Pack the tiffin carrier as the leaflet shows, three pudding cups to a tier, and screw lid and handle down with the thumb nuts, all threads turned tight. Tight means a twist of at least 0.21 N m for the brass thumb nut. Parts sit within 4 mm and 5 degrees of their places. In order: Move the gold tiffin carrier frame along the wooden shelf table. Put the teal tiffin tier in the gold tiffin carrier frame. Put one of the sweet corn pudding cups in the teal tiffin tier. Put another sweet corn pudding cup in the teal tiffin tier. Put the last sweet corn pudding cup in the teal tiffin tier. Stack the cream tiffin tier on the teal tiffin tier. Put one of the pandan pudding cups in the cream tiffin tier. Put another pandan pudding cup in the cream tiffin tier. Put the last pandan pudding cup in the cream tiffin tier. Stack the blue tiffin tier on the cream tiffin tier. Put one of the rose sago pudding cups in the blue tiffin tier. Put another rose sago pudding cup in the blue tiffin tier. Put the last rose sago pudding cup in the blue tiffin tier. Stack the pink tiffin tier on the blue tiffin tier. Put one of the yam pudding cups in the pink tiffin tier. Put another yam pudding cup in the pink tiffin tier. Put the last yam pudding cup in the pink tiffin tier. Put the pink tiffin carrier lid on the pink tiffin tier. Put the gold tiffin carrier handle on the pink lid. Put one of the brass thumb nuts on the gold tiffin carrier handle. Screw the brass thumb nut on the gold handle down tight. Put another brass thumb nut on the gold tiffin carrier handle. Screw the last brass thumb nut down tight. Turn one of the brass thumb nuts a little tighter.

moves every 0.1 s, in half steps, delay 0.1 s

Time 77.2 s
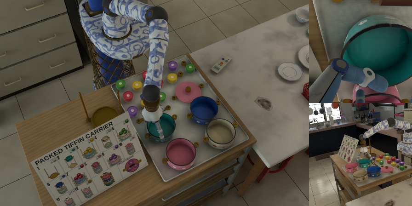C557 R498840443501600500600499499131t500529602i583548640m417548640e502743517

R500506500
Rt500500501
Rt500500503
Rt500500504i495497503m506497504
R500500500t500500504i490494505m511494505
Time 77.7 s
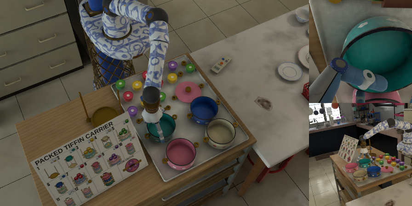C557 R498841443501600500600499499131t500528605i583548640m417548640e502743517

Rt500500503m510494505
Ri492495504m508496503
Ri490495504m511494504
Rt500500496i487494505m514494505
